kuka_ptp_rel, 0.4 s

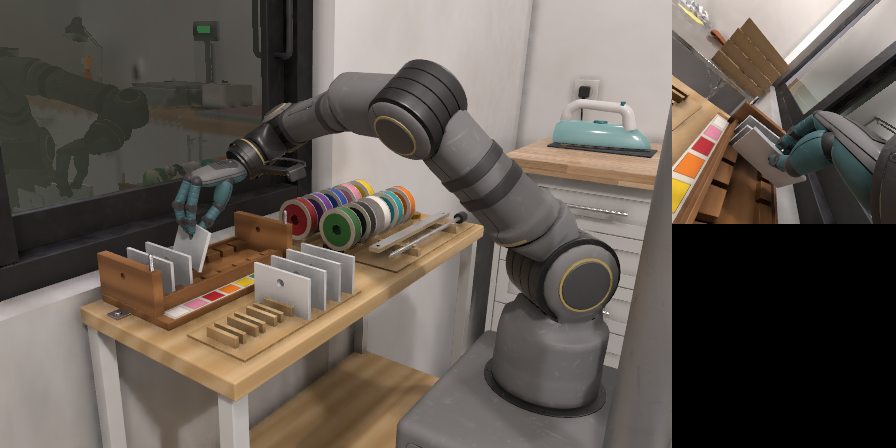R joints -45 42 -65 89 98 90 -108, 533 165 74, 11 38 -92, 25 88 39, 0, tips 13 31 104, 18 44 105, 3 45 105. Torso joints 423. Base. Camera -76 667 322, 55 -78 -30, -81 -58 2

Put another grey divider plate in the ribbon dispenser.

PTP_REL {A1 0.93, A2 0.47, A3 1.25, A4 0.69, A5 1.39, A6 0.54, A7 -1.72}
GRIP(0.0)
